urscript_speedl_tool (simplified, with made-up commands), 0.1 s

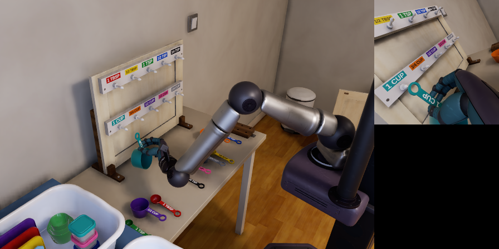R -163 739 1033, -88 22 42, 39 -17 91, 12, tips 15 32 124, 24 59 125, 6 59 125, -10 42 56, -22 42 51. Base. Camera 904, 1 52 85, 100 -1 0

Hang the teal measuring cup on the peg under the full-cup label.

speedl(in_tool([0.014, 0.006, 0.084, -0.33, 0.02, 0.40]), a=5)
rq_move(255)
set_thumb([0.000, 0.000, 0.000])
set_index([0.000, 0.000, 0.000])
set_middle([0.000, 0.000, 0.000])
set_ring([0.000, 0.000, 0.000])
set_little([0.000, 0.000, 0.000])
set_base([0.000, 0.000, 0.00])
